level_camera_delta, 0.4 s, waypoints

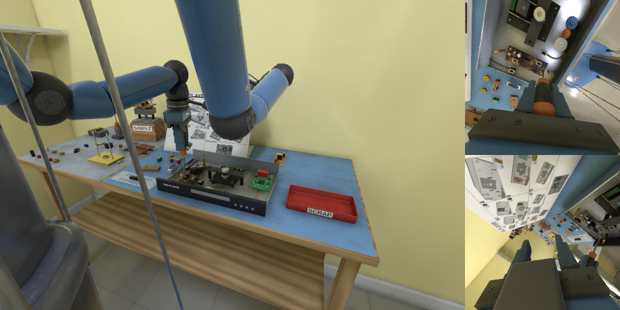R 6 194 815, -68 60 43, 11 66 -74, 50. L -165 275 658, 0 100 0, -10 0 -99, 30. Base. Camera 436, 0 43 90, 100 -1 0

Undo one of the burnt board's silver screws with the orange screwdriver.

R500500500 L499504500500410499470 B500500500
